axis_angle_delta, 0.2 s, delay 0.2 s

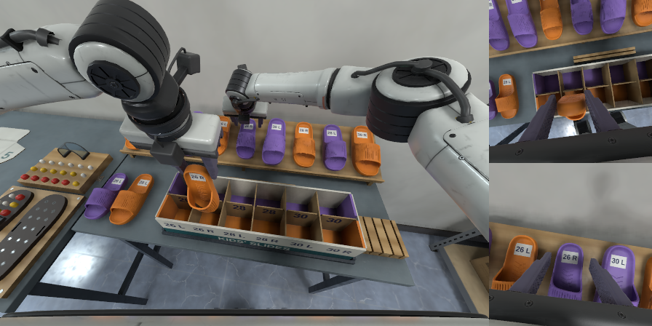R 693 -13 135, 57 -8 -82, -13 -99 1, 76. L 385 99 243, 26 -1 -97, -14 -99 -3, 56. Base. Head 0 50. Camera 146 0 552, 64 0 -77, 0 -100 0

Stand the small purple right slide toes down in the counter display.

right position: 1.4 -0.2 -2.3; rotation: 0.02 -0.88 0.48 0.3; gripper: 5.4
left position: 0.5 0.1 -6.5; rotation: 1.00 0.04 0.00 1.9; gripper: 5.6
base: 0.0 0.0 0.0
head: 0.1 0.0
